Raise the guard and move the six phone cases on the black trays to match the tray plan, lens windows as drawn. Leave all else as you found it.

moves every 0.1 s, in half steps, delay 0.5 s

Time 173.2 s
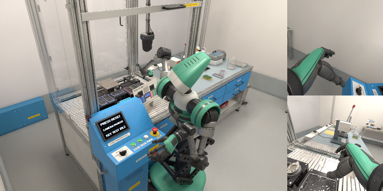C530 R513732738489585551575474560052t515501624i515592625m506543574r490540566l479540559e544639656 L513694444414550511522517596096t515512623i521394624m504394625r487393622l472396602e590754475

hold
hold
hold
hold
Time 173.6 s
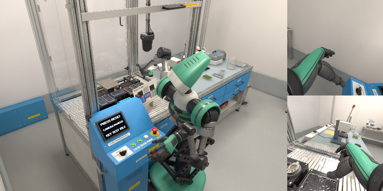C530 R513732738489585551575474560052t515501624i515592625m506543574r490540566l478539560e544639656 L513694444414550511522517596096t515512623i521394624m504394625r487393622l472396602e590754475

hold
hold
hold
hold
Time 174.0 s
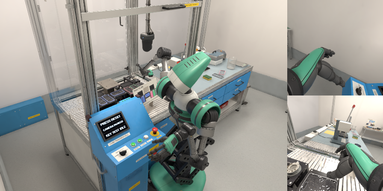C530 R513732738489585551575474560052t515501624i515592625m506543574r490540566l478539560e544639656 L513694444414550511522517596096t515512623i521394624m504394625r487393622l472396602e590754475

done
